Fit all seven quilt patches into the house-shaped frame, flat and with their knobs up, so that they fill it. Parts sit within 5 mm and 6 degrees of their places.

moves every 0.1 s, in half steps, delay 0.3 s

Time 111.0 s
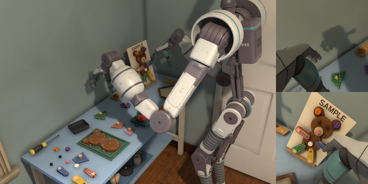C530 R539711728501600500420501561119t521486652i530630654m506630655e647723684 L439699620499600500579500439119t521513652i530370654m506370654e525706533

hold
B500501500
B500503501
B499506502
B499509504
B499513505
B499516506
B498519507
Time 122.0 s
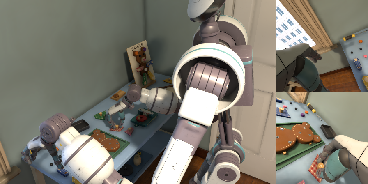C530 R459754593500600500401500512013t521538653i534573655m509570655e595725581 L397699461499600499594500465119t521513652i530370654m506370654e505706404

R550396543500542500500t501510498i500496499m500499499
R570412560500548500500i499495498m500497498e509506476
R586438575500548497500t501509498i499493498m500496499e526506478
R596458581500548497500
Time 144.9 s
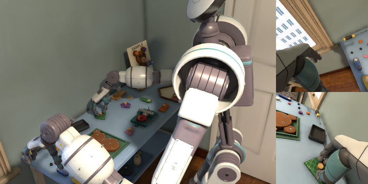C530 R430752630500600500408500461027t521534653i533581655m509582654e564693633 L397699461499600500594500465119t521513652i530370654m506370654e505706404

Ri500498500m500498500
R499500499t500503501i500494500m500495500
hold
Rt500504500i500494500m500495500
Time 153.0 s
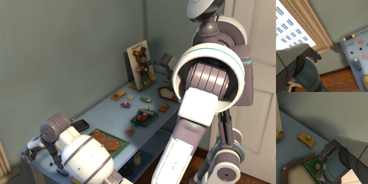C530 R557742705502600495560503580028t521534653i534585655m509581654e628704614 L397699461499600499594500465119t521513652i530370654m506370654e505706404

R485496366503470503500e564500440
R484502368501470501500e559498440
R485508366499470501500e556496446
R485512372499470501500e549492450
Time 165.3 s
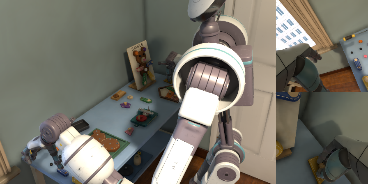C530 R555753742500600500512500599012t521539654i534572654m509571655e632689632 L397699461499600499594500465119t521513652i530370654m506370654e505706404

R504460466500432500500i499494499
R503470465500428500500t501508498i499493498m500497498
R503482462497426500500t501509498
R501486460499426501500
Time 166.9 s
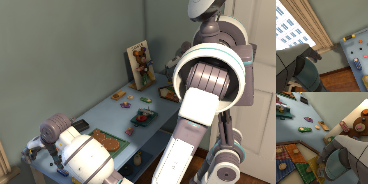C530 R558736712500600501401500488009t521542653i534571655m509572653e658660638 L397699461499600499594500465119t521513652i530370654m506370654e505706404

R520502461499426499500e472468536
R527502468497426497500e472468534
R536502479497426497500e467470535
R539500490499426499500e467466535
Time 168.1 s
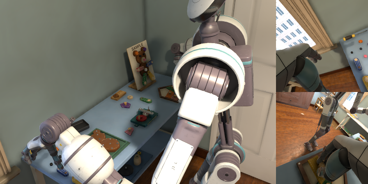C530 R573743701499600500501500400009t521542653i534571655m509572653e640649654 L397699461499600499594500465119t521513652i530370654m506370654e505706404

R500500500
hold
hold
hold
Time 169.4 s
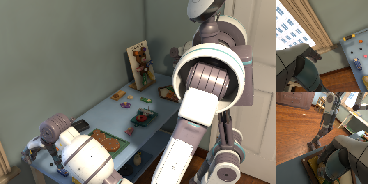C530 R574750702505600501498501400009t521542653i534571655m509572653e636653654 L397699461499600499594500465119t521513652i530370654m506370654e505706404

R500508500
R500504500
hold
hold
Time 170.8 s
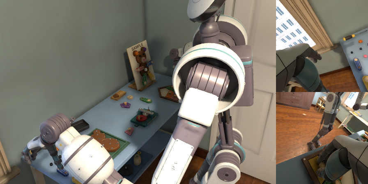C530 R574752702505600501498501400013t521540653i534573655m509574654e635654654 L397699461499600500594500465119t521513652i530370654m506370654e505706404

R499486499t500500501
R497460494t500503500e514466508
R484432482501502501500i501497500m500499500
R465416462500508503500i501495500m500496500
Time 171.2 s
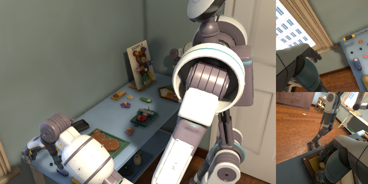C530 R574752702505600501498501400033t522531653i533585654m509583654e635654654 L397699461499600500594500465119t521513652i530370654m506370654e505706404

R444426437497512506500
R425448419497514506500
R413474408496516504500m500499500
R409486404496516504500e500522492
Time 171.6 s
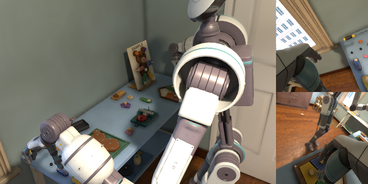C530 R569738697503600502494502400029t522534653i534583654m509583654e640647655 L397699461500600500594500465119t521513652i530370654m506370654e505706404

R407490403496516504500e493520496
R406492402497516503500e489520498
R406492402499518501500e482524499
R406490402500518503500e475526501
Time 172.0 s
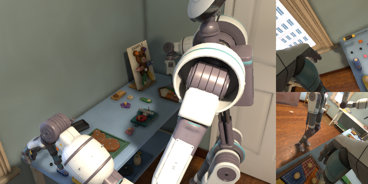C530 R551732678501600500484501401027t522534653i534581654m509581654e643648653 L397699461499600499594500465119t521513652i530370654m506370654e505706404

R407492403499516504500
R406492402497516503500
R404494403497516503500
R404496403497516503500
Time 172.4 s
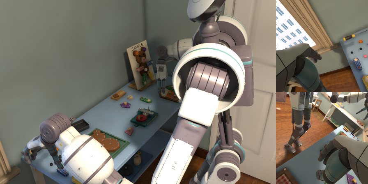C530 R533730658501600501472501404027t522534653i534581654m509581654e639652653 L397699461499600499594500465119t521513652i530370654m506370654e505706404

R406502402497516503500
R406504402500516503500
R404510403500516503500
R404512403499516501500
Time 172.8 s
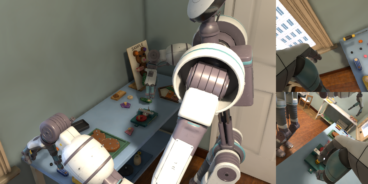C530 R514729639501600500462500408027t522534653i534581654m509581654e630661653 L397699461500600499594500465119t521513652i530370654m506370654e505706404

R404516403497518503500
R404518403500518503500
R407524406500516503500
R413528411500514503500
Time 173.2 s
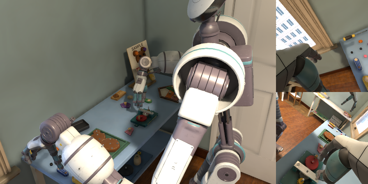C530 R495731619501600500452500412027t522534653i534581654m509581654e616675649 L397699461499600499594500465119t521513652i530370654m506370654e505706404

R426534424500512503500e437562450
R441534440500508503500
R460526460500504503500
R481512482
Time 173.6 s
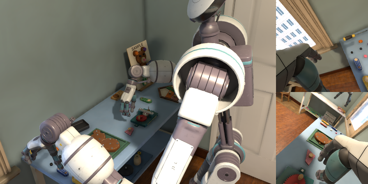C530 R477737601501600500442500418027t522534653i534581654m509581654e601688641 L397699461499600499594500465119t521513652i530370654m506370654e505706404

hold
R500500500
hold
R510508490
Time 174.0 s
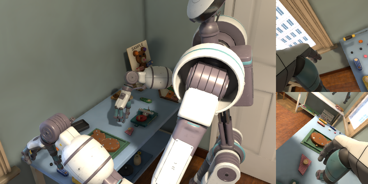C530 R470741594500600500440500420027t522534653i534581654m509581654e593696634 L397699461499600499594500465119t521513652i530370654m506370654e505706404

R527520468
R538536456
R538546459
R526546472499502499500
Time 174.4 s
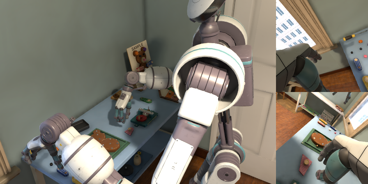C530 R472742592499600500440500420027t522534653i534581654m509581654e594696634 L397699461499600499594500465119t521513652i530370654m506370654e505706404

R515540484
R505528494500500500500
R500514500
hold
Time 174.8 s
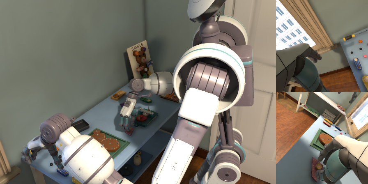C530 R478751585500600500439500420027t522534653i534581654m509581654e600698631 L397699461499600500594500465119t521513652i530370654m506370654e505706404

hold
hold
R500500497t499503500i500497500m500497500
Rt499504500i500496500m500495500
Rt500504500i500496500m500495500
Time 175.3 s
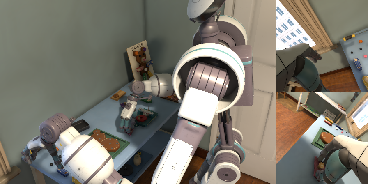C530 R479753585500600500440500420027t522534653i534581654m509581654e601699630 L397699461499600500594500465119t521513652i530370654m506370654e505706404

Rt500504500i500496500m500495500
Rt500504500i500496500m500495500
Rt500504500i500495500m500495500
Rt500504500i500495500m500495500
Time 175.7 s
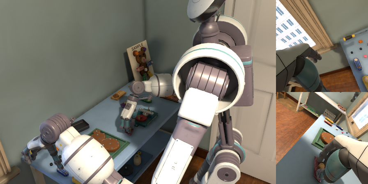C530 R479753584500600500440500420018t521538653i534577654m509576654e601699630 L397699461499600499594500465119t521513652i530370654m506370654e505706404

R500496500t500501500i499500500m500499500
R500472503t500504498i499499499m500498498
R503444506500504500500t501508498i499498499m499497498
R506412511500524500500t501510497i500496499m499496498e519484515
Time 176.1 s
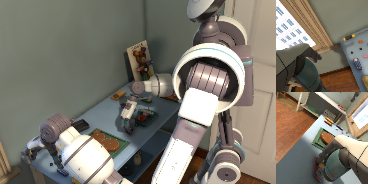C530 R479753584500600500440500420012t521540654i534573655m509572655e601699630 L397699461499600499594500465119t521513652i530370654m506370654e505706404

R512396519500544500500e537484510
R526396540499560499500i499495499m500496499e560480509
R539412566499566499500t500507498i499494498e578474510
R553446587500570500500e598476501
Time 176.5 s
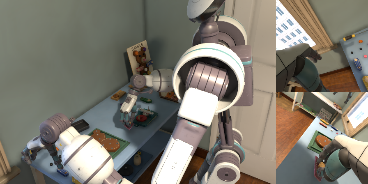C530 R479740586500600500431500427010t522543653i534574655m508571654e602697633 L397699461500600500594500465119t521513652i530370654m506370654e505706404

R559474601500570500500e604482488
R562492607500570500500e604490471
R562498609501570499500e593500455
R562502609501570499500e580510443
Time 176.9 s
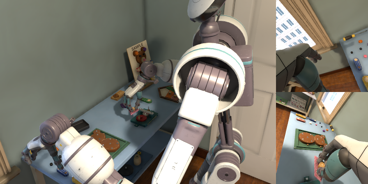C530 R488725600500600499406499466009t521543653i534573654m509571654e617692634 L397700461500600500594500465119t521513652i530370654m506370654e505706404

R564504611501570499500e566520438
R564506611503570497500e550528434
R564504611504570498500e534532434
R562500612504570498500e519532438
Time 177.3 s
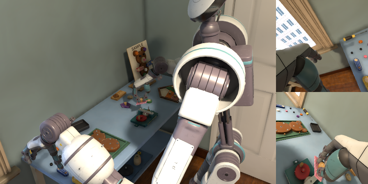C530 R500724622499600498401500514009t521543653i534573654m509571654e636692626 L397699461499600500594501465119t521513652i530370654m506370654e505706404

R564506611503570497500e506534446
R564502611501572499500e491534454
R564504611501572499500e483534462
R564504611503570497500
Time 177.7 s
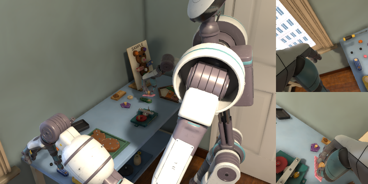C530 R513724644499600499420500559009t521543653i534573654m509571654e645697613 L397699461500600500594500465119t521513652i530370654m506370654e505706404

R562506609503570497500
R562508609503570497500
R562516607501570496500e449524496
R556542596500570497500e446524496
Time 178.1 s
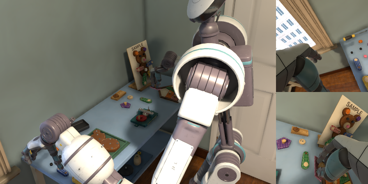C530 R526724667499600499458500591009t521543653i534573654m509571654e642704605 L397699461499600500594500465119t521513652i530370654m506370654e505706404

R545566580500568497500e442528489
R529588548501554496500e447530478
R509588522503540497500e455528472
R502578504503522497500
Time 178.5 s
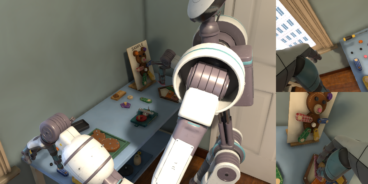C530 R538729687498600499506501600009t521543653i534573654m509571654e632709603 L397699461499600500594500465119t521513652i530370654m506370654e505706404

R501560499
R500534497
hold
hold
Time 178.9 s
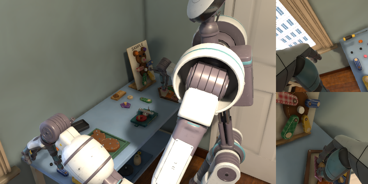C530 R540744692500600500530500595009t521543653i534573654m509571654e624715598 L397700461500600499594500465119t521513652i530370654m506370654e505706404

hold
hold
R499504499499502499500
R497506497499506499500
R497508494499508499500
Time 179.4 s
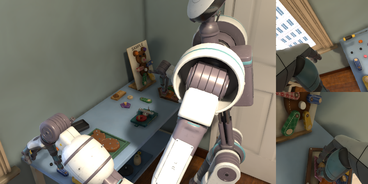C530 R540747692500600501530500595009t521543653i534573654m509571654e623715597 L397699461499600499594500465119t521513652i530370654m506370654e505706404

R495508493499508499500
R497510497
R499512499
R500512497t502507498i498495498
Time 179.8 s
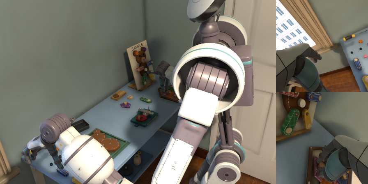C530 R540749691501600499533500594009t521543653i534573654m509571654e622716597 L397699461499600499594500465119t521513652i530370654m506370654e505706404

R500512494
R501508493
R501506490
R500502489
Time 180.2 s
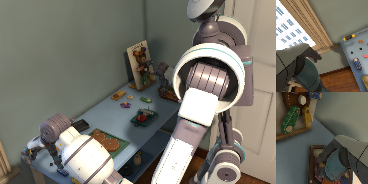C530 R540751690501600499535500594009t521542653i534573654m509570654e620717596 L397699461499600499594500465119t521513652i530370654m506370654e505706404

R498500487
R500500492
R498504496
hold
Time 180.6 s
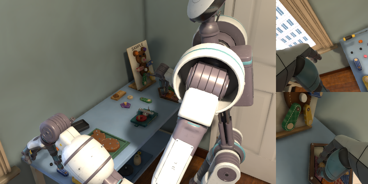C530 R540752688501600499535500594009t522542653i533573654m509570654e621717594 L397699461499600500594500465119t521513652i530370654m506370654e505706404

hold
R500502500
hold
hold
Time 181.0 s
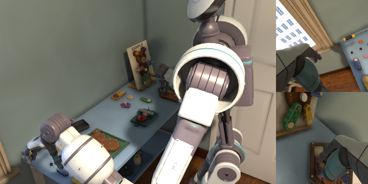C530 R540752687501600499535500594009t522543652i533573654m509570654e621717593 L397699461499600499594500465119t521513652i530370654m506370654e505706404

Rt500503499i500497499m500498499
Rt500499500i500499500m500499500
Ri500501500m500501500
hold
Rt500499500i500501500m500501500
Ri500502500m500502500
Rt500494500i500506500m500506500
Rt500491500i499508500m500511499
R500500500t500490501i500508501m500511500
Rt500492501i500506500m500505500
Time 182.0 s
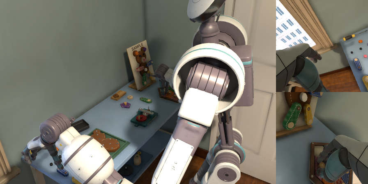C530 R540752687501600499535500594012t521541652i534575654m509572655e621717593 L397699461499600500594500465119t521513652i530370654m506370654e505706404

R499488499t500498501i500502501m500500501
R496464499t500505500i500499500m500499500e498494517
R480436492500490500500t501510498i500496499m500497499e500488527
R458420483500474500500t501512498i500495499m500496499e503484535
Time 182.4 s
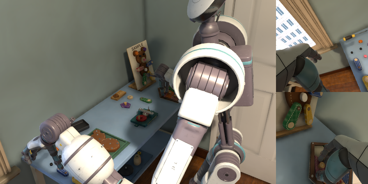C530 R540752687501600499535500594031t521531653i533583654m509584654e621717593 L397699461499600500594500465119t521513652i530370654m506370654e505706404

R431428471500458500500t500499500i501500500m501500500e501484537
R409452462501448501500t500499500i500500501m501500500e496484537
R392476455500444503500t499494502i500501501m500501501e489486533
R384492452500442503500t500497501e481488535
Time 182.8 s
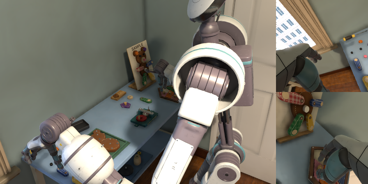C530 R535741686501600500527500596020t522540652i533580654m509580654e621716598 L397699461499600500594501465119t521513652i530370654m506370654e505706404

R381500452499442501500e476488535
R384508452499440501500t500499500e472488536
R386508455499442504500e469486534
R398522457499448501500e471488531
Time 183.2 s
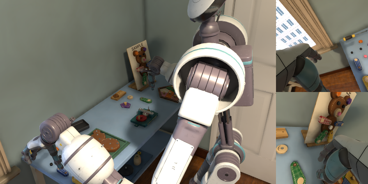C530 R515734677501600501490499599025t521536653i534581655m509581655e619713605 L397699461499600499594500465119t521513652i530370654m506370654e505706404

R411524464499458504500e468492522
R430530473497468503500
R453526481497482503500
R477512492500492503500
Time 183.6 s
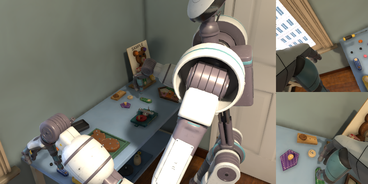C530 R492736668501600501452500588026t521535653i534581655m509581655e612710613 L397699461499600499594500465119t521513652i530370654m506370654e505706404

hold
hold
R501500499
hold
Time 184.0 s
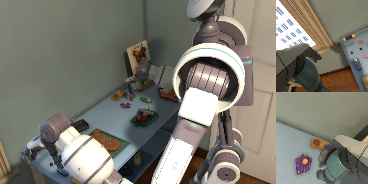C530 R482741664500600500439500579026t521535653i534581655m509581655e607710615 L397699461499600499594500465119t521513652i530370654m506370654e505706404

R494504497
R473514488
R450526478
R442540474
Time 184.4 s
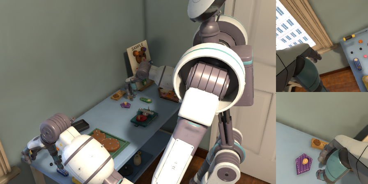C530 R482741664500600500439500579026t521535653i534581655m509581655e608710614 L397699461499600499594500465119t521513652i530370654m506370654e505706404

R452548478
R473546485500500500500
R487536493
R497518500
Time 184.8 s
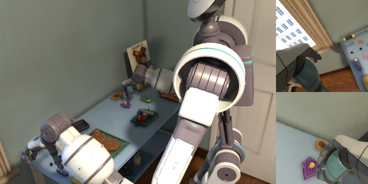C530 R474746660500600500439500579026t521535653i534581655m509581655e601712612 L397699461499600499594500465119t521513652i530370654m506370654e505706404

R500506500
hold
hold
Rt500502500i500497500m500498500
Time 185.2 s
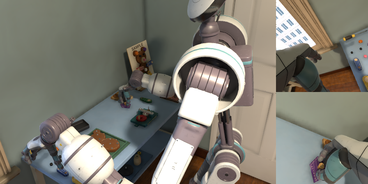C530 R470753658500600500439500579026t521535653i534581655m509581655e597714609 L397699461499600499594500465119t521513652i530370654m506370654e505706404

Rt500505500i500494500m500495500
R499502501t500505500i500494500m500494500
Rt500505500i500494500m500494500
Rt500504500i500494500m500494500
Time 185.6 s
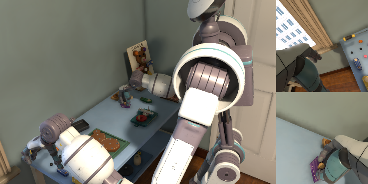C530 R470753658500600500439500579023t521536653i534579655m509580655e598714609 L397699461499600500594500465119t521513652i530370654m506370654e505706404

Rt500505500i500493500m500494500
Rt500501499i500498499m500499499
Rt500505498i499498498m500499498
Rt501509497i499497498m500497498
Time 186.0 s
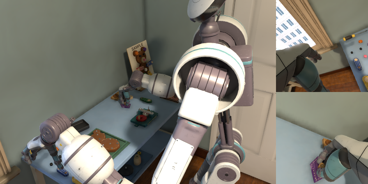C530 R470753658500600500439500579012t521540654i534572655m509573655e597714609 L397699461499600499594500465119t521513652i530370654m506370654e505706404

Rt501510497i499496498m500496498
Ri499495499
hold
Rt501508498
